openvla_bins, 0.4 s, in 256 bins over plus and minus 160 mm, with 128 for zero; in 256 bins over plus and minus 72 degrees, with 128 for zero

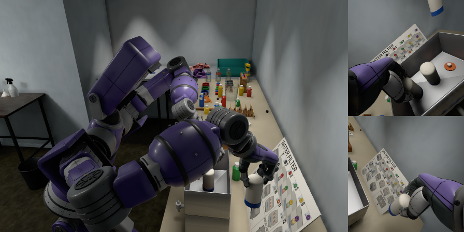R 214 170 643, 5 90 43, 94 -19 29, 34, tips 15 23 124, 24 72 125, 6 72 125, -10 43 56. L 138 168 951, 4 90 43, -95 -10 28, 35, tips 15 -22 124, 24 -72 125, 6 -72 125, -10 -40 63. Base. Camera 818, -4 -90 -43

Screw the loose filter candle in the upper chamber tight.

128 128 128 128 128 128 52 128 128 128 128 128 128 128 128 128 128 128 128 128 128 128 131 191 158 52 128 123 126 128 131 128 128 131 127 128 127 125 128 128 128
